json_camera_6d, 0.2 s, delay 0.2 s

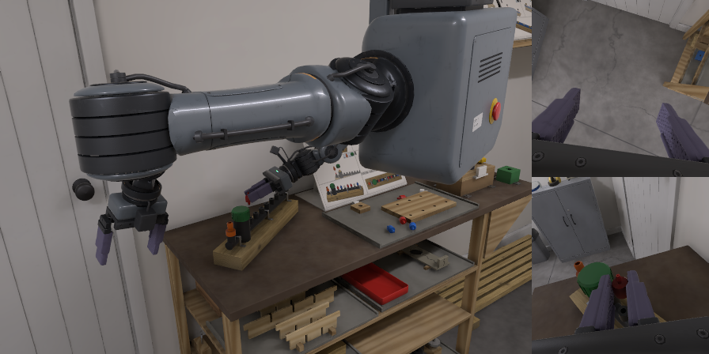R -46 56 1351, -84 49 -22, -40 -29 87, 19. L -265 142 852, -29 86 41, 74 -7 67, 94. Base. Camera 692, -5 -93 -36
{"right": {"position": [-0.046, 0.056, 1.351], "rotation": [-0.363, -0.818, -0.446, -0.401, -0.295, 0.867], "gripper": 0.019}, "left": {"position": [-0.265, 0.142, 0.852], "rotation": [-0.608, -0.498, 0.619, 0.739, -0.068, 0.670], "gripper": 0.094}, "base": [0.000, 0.000, 0.000]}

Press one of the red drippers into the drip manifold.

{"right": {"position": [-0.048, 0.068, 1.354], "rotation": [-0.358, -0.815, -0.456, -0.400, -0.308, 0.863], "gripper": 0.010}, "left": {"position": [-0.264, 0.142, 0.852], "rotation": [-0.607, -0.498, 0.619, 0.739, -0.070, 0.670], "gripper": 0.094}, "base": [0.000, 0.000, 0.000]}
